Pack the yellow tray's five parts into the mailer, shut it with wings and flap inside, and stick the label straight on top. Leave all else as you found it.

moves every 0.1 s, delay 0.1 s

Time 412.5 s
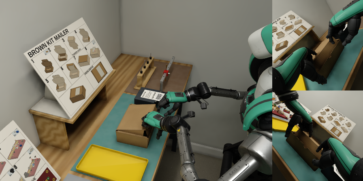C534 R534695493447585495416447492017t515524625i515568625m506543575r490541566l479539560e659686521 L519696467476593529559538429065t515506624i515398625m506457575r490459566l479461559e547655349

R506484526 L503511499
R504486524 L502511500
R503490517 L502510500i500506501
R502494509 L502509499
R501497503 L501507499
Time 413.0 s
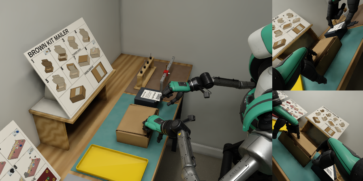C534 R538688504446584495416446492017t515524625i515569625m506543575r490541566l479539560e664678531 L520701466476593529559537429063t515506624i515400625m506457575r490459566l479461559e549657349

R500499501 L500505499
L500503500i500503501
hold
L500502500
hold
hold
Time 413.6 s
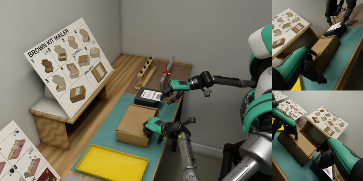C534 R538687505446584495416446492017t515524625i515569625m506543575r490541566l479539560e664678532 L520703466476593529559538429063t515507624i515400625m506457575r490459566l479461559e549658349

R493499498500498499500t500504500i500498500 L500500501499498499500t500496500i501505501
R485498496501494498500t500507500i500496500 L499499503498496498500t500494500i500506500
R473497492503489496500 L499497506498493497500t500495500i500505500
R464497490504485494500t500505500i500496500 L499495508497491497500t500495500i500505500
R459496488504483493500t500505500i500496500 L499493509497489497500t500496500i500506500
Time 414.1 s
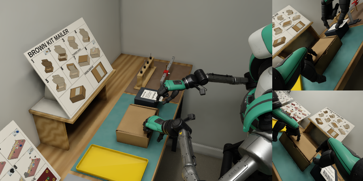C534 R531687503450586492416450482009t515530625i516566625m506543575r490541566l479539560e656676537 L520702468476594526565535432056t515501624i515404625m506457575r490459566l479461559e548659352

R458495488504483493500t500505500i500496500 L499492510497489498500t500496501i501505501m500500499
R458494487504482493500t500505500i500495500 L499492510498490498500t500485500i501514501m500500497r500500498l500500499
R457495486505482493500t500505500i500495500 L499494510498491498500t501474498i502525499r500500497l501500497
R457497485505482493500t500505500i501495500 L498497510498491498500t500503499i500498499m500500501r500501501l500500501
R458501484504482493500t500506500i501495500 L498500511498492498500t500507500i499494499l500500502e495504522
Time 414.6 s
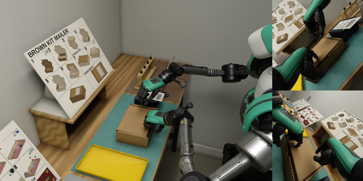C534 R510686497466593486420463453000t515538625i516559626m506543575r490541566l479539560e625668542 L520699472476596518577529444024t516480624i516426626m506457572r491459564l479461557e546663362

R458504484504482493500i501495500 L499501511499493499500t499504500i499497500l500500502
R459507483505482493500i500495500 L499501511499494499500t500499500i500502500
R461508483505483493500t500503499i500496499 L499500509499495499500i500501500
R462508483504484494500t501514495i502487495m500500498r500500498l500500498 L500500507499495499500t500501500
R468510485503487495500t502525489i504477489m500500497r499500497 L500501504499497499500i500499500
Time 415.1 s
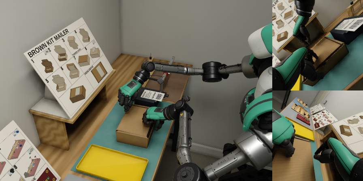C534 R489689489483597484435477428000t515542625i516553626m506543575r490541566l479539560e595659529 L519699477477596513584526452036t515488624i515419625m506457574r491460566l479461560e545666373

R474514487503489496500t504532484i506470484m500500497l501500497
R483519491503493497500m500500497r500500497 L500501500i500499500
R491522493502496499500m500500497r500500497l501501498 L499501500
R498523497m500500497l501501498 L497501501
R501517498m500500497r500500497l500500498 L495501502
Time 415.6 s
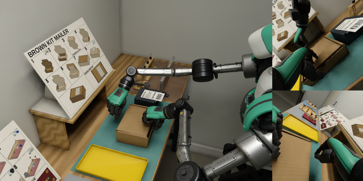C534 R480698484491599485445483418000t513544624i517552625m506543569r490541561l479540556e577645508 L519699478477597512585526454036t515488624i515418625m506457574r491460566l479461560e545666375

R504510499m500500497l500500498 L494501502
R505503498m500500497r500501497l500500498 L493501502
R506501499m500500497l500501498 L494501501
R505500499r500501498l500501498 L494501501
R505501499m500501498r500501498 L494501501
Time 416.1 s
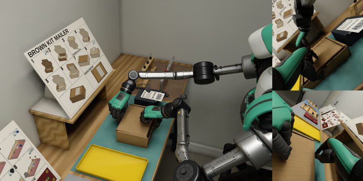C534 R482701483490599486445483418000t513545624i517552625m506543565r490541557l478541552e579650510 L516699479477597512585526453038t515490624i515418625m506457574r491460566l479461560e544666375

R504500498t506526487i505474486l500501499 L494501501i500498500
R504500499t506528486i505472485m500501499r499501499 L494501501t499496500
R504500498t507529485i506471484 Lt499493500i500504500
L496501500t500486500i501512500m500500498r500499498l500500498
R502501499r500501500 Lt501477498i502519497m500500497r500500497
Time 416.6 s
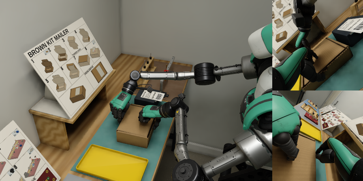C534 R483701483490599486445483418000t511546624i517552626m506545563r490543556l478542551e581652512 L515699479478597512585525453043t516495624i515418625m506457574r491460566l479461560e544666376

Lt501474497i502521496m500500497l501500497
Lt501481498i501514498m500500497r500500497
Lt500488499i500503500m500500497r500500497l501499497
R499500500 L498503499t500489500i500500501l500500499
R497499500 L500503499t500494500i500494501m500500501r499500501l500500501
